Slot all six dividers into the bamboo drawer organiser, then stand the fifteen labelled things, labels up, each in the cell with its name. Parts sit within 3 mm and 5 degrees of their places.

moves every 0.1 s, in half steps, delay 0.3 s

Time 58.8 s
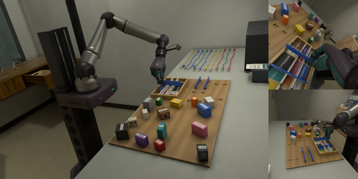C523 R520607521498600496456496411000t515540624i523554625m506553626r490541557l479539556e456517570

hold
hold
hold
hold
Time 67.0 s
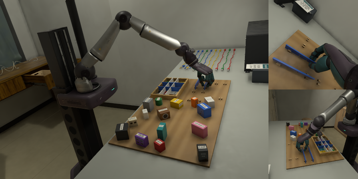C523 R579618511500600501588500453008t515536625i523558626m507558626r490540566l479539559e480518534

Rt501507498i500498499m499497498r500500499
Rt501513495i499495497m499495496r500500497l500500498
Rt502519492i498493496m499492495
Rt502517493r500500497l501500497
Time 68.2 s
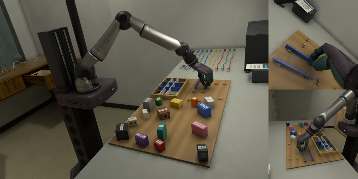C523 R579618511500600501588500453000t515540624i524554626m507554625r490540559l479539554e480517534

Rl501499502
hold
hold
hold
hold
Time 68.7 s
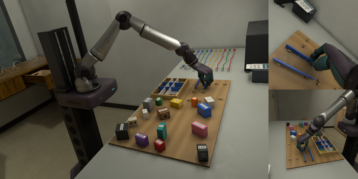C523 R579618511500600501588500453000t515540624i524554626m507554625r491541558l480538557e480517534

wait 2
R496488498
R496476498
R496454500500502500500
R491438501500506500500
R467428501500522500500
R438430502500542500500
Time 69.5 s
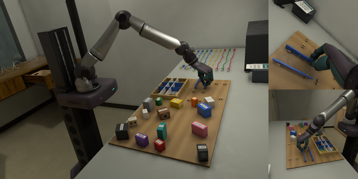C523 R579615510500600501588500452000t515540624i524554626m507553625r491541558l480538557e479516534

R407442504500562500500
R391456505500576500500
R381470503500582500500
R379480502500586500500
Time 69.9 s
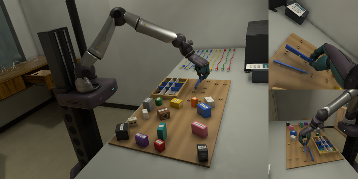C523 R571604511500600501577500436000t515540624i524554626m507553625r491541558l480538557e471510541

R377488502499586502500
R377494504499586502500
R377496504499586502500
R378498504499586502500
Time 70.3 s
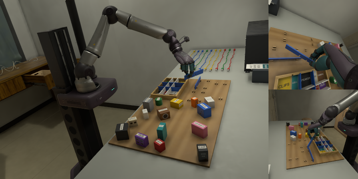C523 R552600511501600501539501408000t515540624i524554626m507553625r491541558l480538557e460509554

R385502503499582502500
R394506502499574502500
R410510503499562502500
R425514503499552502500
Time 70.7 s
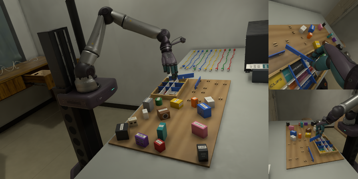C523 R532599512501600501491501400000t515540624i524554626m507553625r491541558l480538557e454509561

R443516501499540502500
R458518502500530500500
R472516499500518500500
R483514499
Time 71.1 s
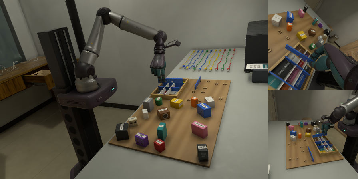C523 R519601512501600500460500408000t515540624i524554626m507553625r491541558l480538557e452509564

hold
hold
hold
hold
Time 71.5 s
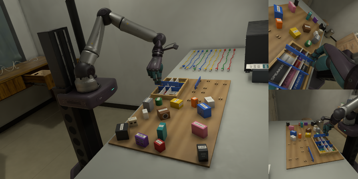C523 R516604512501600500453500412000t515540624i524554626m507553625r491541558l480538557e452510565

R498502499499500502500
R498504499497500503500
R498510499495498502500
R498514499495498502500
R498516499495498502500
R498516499
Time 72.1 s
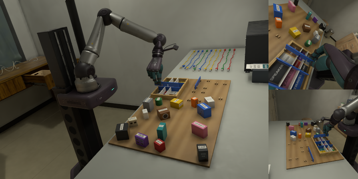C523 R516605512500600499453499412000t515540624i524554626m507553625r491541558l480538557e453511565

R498514499
R498512499
R498508499
hold
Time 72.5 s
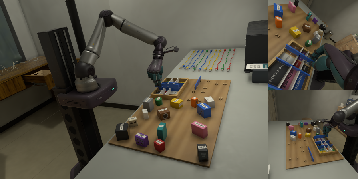C523 R516608512499600496454496412000t515540624i524554626m507553625r491541558l480538557e455513567

hold
hold
hold
R498500499498500499500
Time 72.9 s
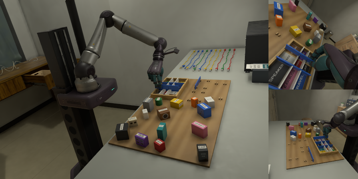C523 R516609512499600496454496412000t515540624i524554626m507553625r491541558l480538557e455514567

R498500499497498501500
R498502499
R499502497
R499504497
R499504497502500501500
R498506499
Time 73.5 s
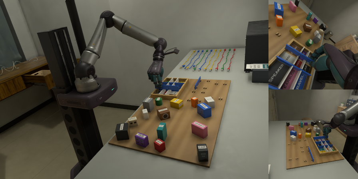C523 R516609512498600495454494411000t515540624i524554626m507553625r491541558l480538557e455515568

R498506499
R498506499
R500504500
R498504499499500497500
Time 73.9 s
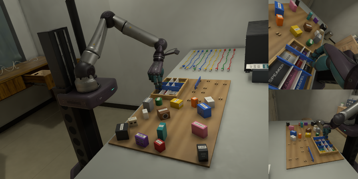C523 R516610512498600495454495411000t515540624i524554626m507553625r491541558l480538557e456515568

R497504501497500497500
R496506500496500494500
R496506500
hold
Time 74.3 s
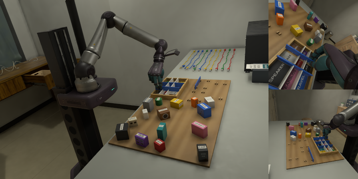C523 R516611512498600495454495411000t515540624i524554626m507553625r491541558l480538557e456516568

R496502498499500497500
R498500499
hold
hold
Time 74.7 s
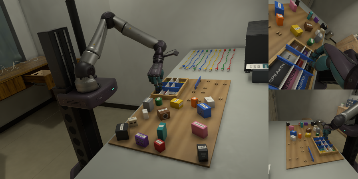C523 R516612512500600494454494411000t515540624i524554626m507553625r491541558l480538557e456516569

R498500499
R498504499
R498508499
R498512499
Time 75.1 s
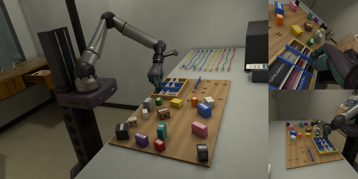C523 R516613512501600493454494411000t515540624i524554626m507553625r491541558l480538557e456516569

R498514499
R498514499
R498512499
R498508499
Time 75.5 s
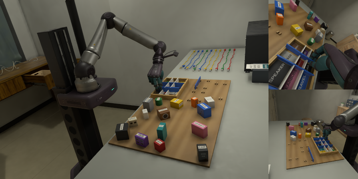C523 R516614512501600493454494411000t515540624i524554626m507553625r491541558l480538557e456517570

R498506499
hold
hold
hold
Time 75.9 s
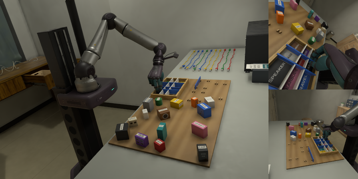C523 R516616512501600493454494411000t515540624i524554626m507553625r491541558l480538557e457518570

R498498499t501509497i499496499m499495498
R498496499t500501500i500499500m500499500
R498494499t500498500i500502500m500502500
R498490499t500496500i500505500m500504500
R499482497t500495499i500508500m500507499r500500502l500500501
R501472498t500496500i500506500m500505500r500499504l500501501
